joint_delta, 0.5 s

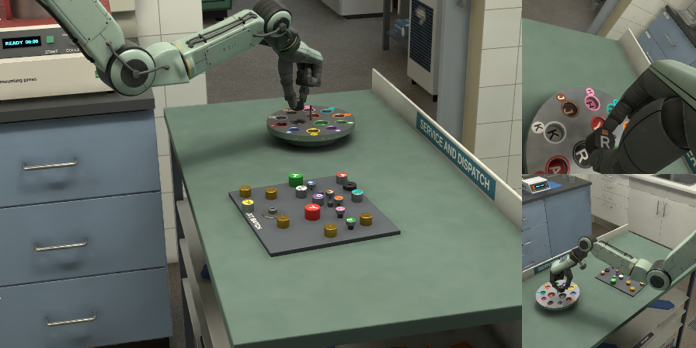R joints -12 26 80 18 -70 -28, 711 213 985, 4 2 -100, 78 63 4, 13, tips 20 34 149, 21 78 150, 8 54 76, -14 51 67. Torso joints 788. Base. Camera 75 -1654 1640, 25 88 -39, 96 -29 -3

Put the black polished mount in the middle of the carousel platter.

R503494486506524492487t502512497i501489497m500499500r500500500 B500500500
